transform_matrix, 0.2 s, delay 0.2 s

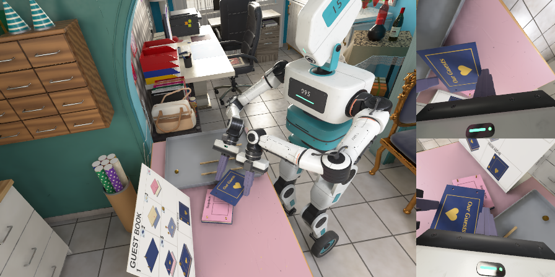R 578 -57 71, 59 26 -77, 42 -91 1, 0. L 518 80 65, 33 18 -93, -44 90 1, 0. Base. Camera 913 643 917, -32 -72 -62, -87 48 -11
right matrix: 0.692 0.420 0.587 0.578 0.329 -0.908 0.262 -0.057 0.643 0.012 -0.766 0.071; gripper: 0.000
left matrix: -0.834 -0.440 0.332 0.518 -0.404 0.898 0.175 0.080 -0.375 0.012 -0.927 0.065; gripper: 0.000
base: 0.000 0.000 0.000

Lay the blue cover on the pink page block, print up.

right matrix: 0.674 0.474 0.567 0.584 0.365 -0.881 0.303 -0.052 0.642 0.003 -0.766 0.071
left matrix: -0.815 -0.480 0.324 0.521 -0.445 0.878 0.178 0.077 -0.370 0.001 -0.929 0.066
